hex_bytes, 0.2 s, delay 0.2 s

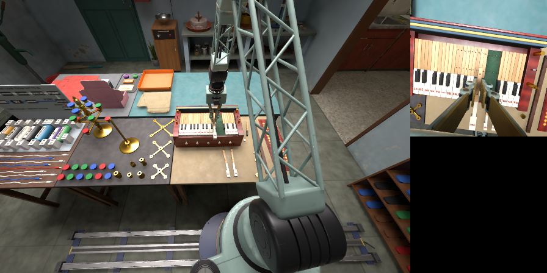R 62 787 728, -1 100 -2, 100 1 2, 11. Base. Camera 1000, 0 81 59, 100 0 0

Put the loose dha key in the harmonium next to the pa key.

8ED86188A800800800FFE800800800
